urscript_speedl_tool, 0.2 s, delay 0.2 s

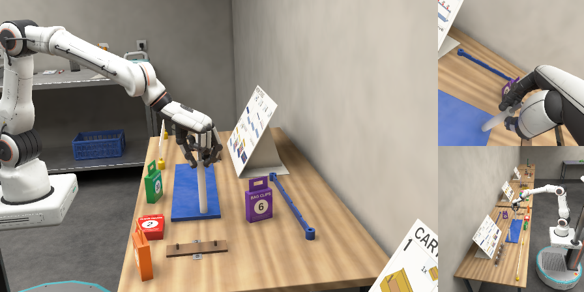R -84 434 1213, 4 100 1, 100 -4 -3, 9, tips 13 53 176, 40 75 177, 15 90 177, -14 59 88, -30 58 80. Base. Camera 616, -2 31 95, 100 5 0

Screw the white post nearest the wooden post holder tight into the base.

speedl(in_tool([0.000, 0.000, 0.000, 0.00, 0.00, 0.00]), a=5)
rq_move(255)
set_thumb([0.010, 0.002, -0.005])
set_index([-0.007, 0.009, -0.003])
set_middle([-0.012, -0.006, 0.000])
set_ring([0.000, 0.000, 0.000])
set_little([0.000, 0.000, 0.000])
set_base([0.000, 0.000, 0.00])
